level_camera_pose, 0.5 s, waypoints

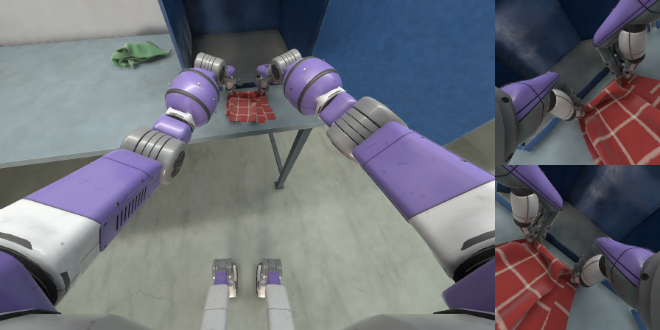R 57 454 589, -5 98 17, -28 -17 94, 0, tips 15 39 125, 21 53 126, 4 51 126, -12 47 122. L -67 453 582, 3 98 18, -15 18 -97, 0, tips 17 -41 125, 22 -54 127, 4 -48 126, -12 -47 121. Base. Head 0 62. Camera 1284, 0 88 47, 100 0 0
R514614397495598517472483594000t500500500i500500500m500500500r500500500 L483613395503598518485518403000t500500500i500500500m500500500r500500500 B500500500 E500500

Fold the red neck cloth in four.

R514615402494598520472479594000t507545472i497472485m501485492 L483615400503598520485521403000t504455472i495531484m501513492
